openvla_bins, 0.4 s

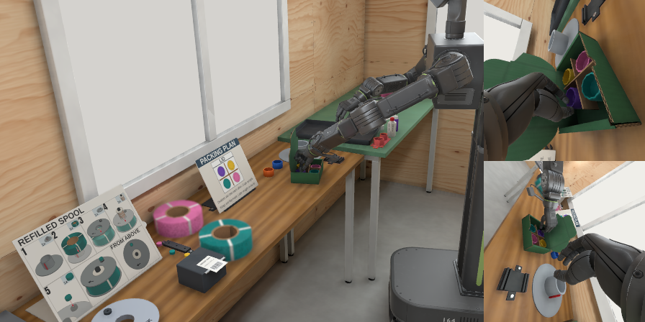R 440 -171 2127, -33 83 45, -80 0 -60, 17, tips 13 25 105, 20 54 105, 5 54 105, -8 34 56, -18 33 50. L 246 35 2020, -38 84 39, 11 46 -88, 2, tips 13 -29 104, 13 -50 105, 5 -36 62, -9 -34 56, -18 -32 50. Base. Camera 871, -7 -92 -38

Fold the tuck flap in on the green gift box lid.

87 122 116 114 173 142 59 128 128 128 128 128 128 128 128 128 128 128 128 128 128 128 139 96 94 139 114 88 6 128 128 128 128 128 128 128 128 128 128 128 128 128 128 128 128 128 128
